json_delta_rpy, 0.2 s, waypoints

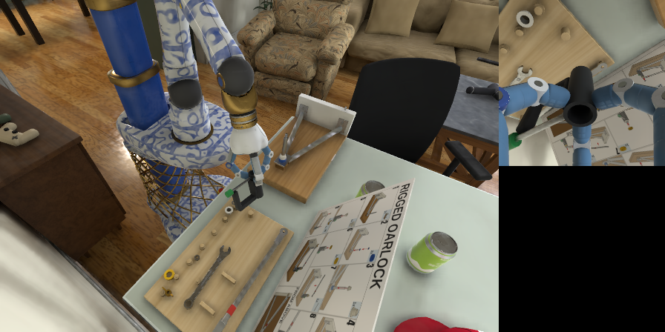R 430 -188 920, 30 -15 -94, 93 26 25, 22, tips 0 -21 131, 16 9 131, -16 9 131. Base. Camera 606 -550 1407, -32 59 -74, 87 49 2

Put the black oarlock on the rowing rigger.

{"arm": {"position": {"x": 1.1, "y": 13.2, "z": 25.1}, "rotation": {"roll": -0.4, "pitch": -8.1, "yaw": -4.5}, "grip": 0.05, "thumb": {"thumb_x": 0.0, "thumb_y": 8.6, "thumb_z": -5.0}, "index": {"index_x": -11.7, "index_y": -6.9, "index_z": -8.5}, "middle": {"middle_x": 11.6, "middle_y": -6.8, "middle_z": -7.5}}}
